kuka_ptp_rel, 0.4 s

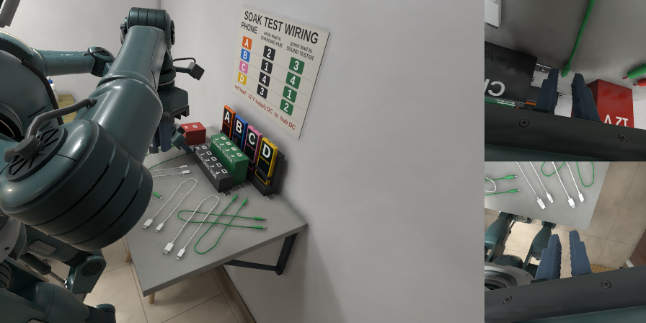R joints 130 59 -96 123 -60 99 -139, 331 -215 313, 6 3 -100, 44 -90 0, 13. L joints 82 38 -108 106 -145 70 97, 542 175 28, 62 13 -77, -20 98 0, 19. Torso joints 413. Base. Camera 192 -689 606, 49 68 -55, 85 -51 14

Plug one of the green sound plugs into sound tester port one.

L: PTP_REL {A1 -1.41, A2 -0.45, A3 -0.28, A4 -2.28, A5 -1.28, A6 -2.25, A7 -0.61}
